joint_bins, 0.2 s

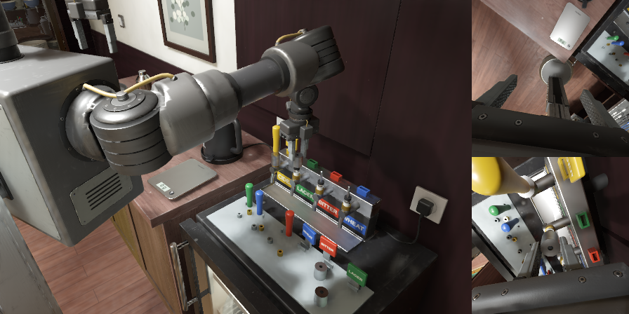R joints 98 27 -122 69 -66 16 -102, 626 -315 214, 0 0 -100, 83 -56 0, 32. L joints 170 15 -144 122 -32 54 -172, 384 187 560, 0 0 -100, 0 -100 0, 110. Torso joints 940. Base. Camera -229 -616 766, 72 45 -53, 50 -86 -4

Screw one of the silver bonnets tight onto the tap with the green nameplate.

127 128 128 128 128 128 128 63 128 128 128 128 128 128 128 255 128 128 128 128
